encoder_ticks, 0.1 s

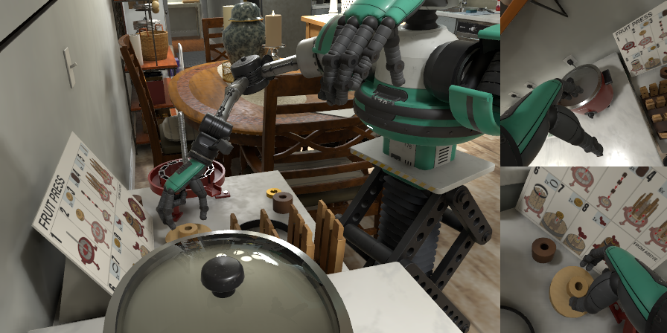R joints 64 58 -78 110 41 -56 70, 518 -173 71, 1 18 -98, 100 -7 0, 61, tips 15 9 124, 23 85 126, 6 85 125, -10 40 67, -21 39 60. L joints 124 69 -77 116 92 -98 47, 407 252 455, 0 0 -100, -100 0 0, 96, tips 15 12 123, 21 -106 124, 4 -106 125, -13 -107 122, -28 -104 102. Torso joints 312. Base. Camera 790 652 591, -43 -80 -42, -87 49 -3
2777,2704,1160,3295,2519,1406,2845,61,15,9,124,23,85,126,6,85,125,-10,40,67,-21,39,60,3463,2836,1176,3373,3089,935,2583,96,15,12,123,21,-106,124,4,-106,125,-13,-107,122,-28,-104,102,312,0,0,2048

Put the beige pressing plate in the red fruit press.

2774,2705,1159,3294,2516,1409,2845,62,15,8,124,23,85,126,7,85,125,-10,40,67,-21,39,59,3463,2836,1176,3373,3089,934,2583,96,15,12,123,21,-106,124,4,-106,125,-13,-107,122,-28,-104,102,312,0,0,2048
